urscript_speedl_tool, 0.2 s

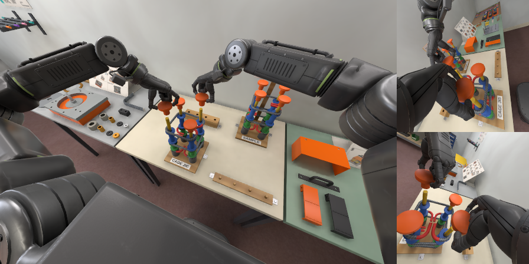R 13 310 412, -14 98 -14, -69 0 72, 30, tips 13 10 92, 13 68 93, 5 37 54, -9 35 49, -18 34 44. L -114 307 357, 6 98 -19, -96 1 -28, 30, tips 13 -10 92, 13 -68 93, 6 -37 55, -8 -35 48, -18 -34 44. Base. Camera 642, 0 78 63, 100 0 0

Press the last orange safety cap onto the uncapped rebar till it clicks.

speedl(in_tool([-0.004, 0.004, -0.004, 0.02, -0.01, -0.03]), a=5) # right
rq_move(209) # right
set_thumb([0.000, 0.000, 0.000]) # right
set_index([0.000, 0.000, 0.000]) # right
set_middle([0.000, 0.000, 0.000]) # right
set_ring([0.000, 0.000, 0.000]) # right
set_little([0.000, 0.000, 0.000]) # right
speedl(in_tool([-0.001, 0.004, 0.002, 0.00, 0.00, 0.00]), a=5) # left
rq_move(208) # left
set_thumb([0.000, 0.000, 0.000]) # left
set_index([0.000, 0.000, 0.000]) # left
set_middle([0.000, 0.000, 0.000]) # left
set_ring([0.000, 0.000, 0.000]) # left
set_little([0.000, 0.000, 0.000]) # left
set_base([0.000, 0.000, 0.00])
